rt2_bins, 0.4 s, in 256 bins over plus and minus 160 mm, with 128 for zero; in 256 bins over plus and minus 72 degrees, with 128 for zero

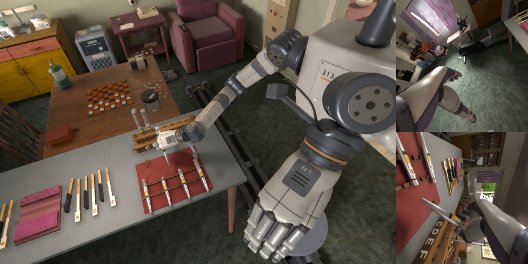R 460 -558 962, -5 -74 -67, 97 -20 15, 16, tips 15 30 124, 23 62 125, 7 61 125, -10 43 56, -22 42 51. L 572 88 1416, 0 0 -100, -100 0 0, 96, tips 15 12 123, 21 -106 124, 4 -106 125, -13 -107 122, -28 -104 102. Base. Camera 748 147 1816, -40 -55 -74, -74 67 -10

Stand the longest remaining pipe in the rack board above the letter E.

0 112 92 156 100 139 128 250 128 128 128 128 128 128 128 128 128 128 128 128 128 128 128 128 128 128 128 128 128 0 128 128 128 128 128 128 128 128 128 128 128 128 128 128 128 128 128 128
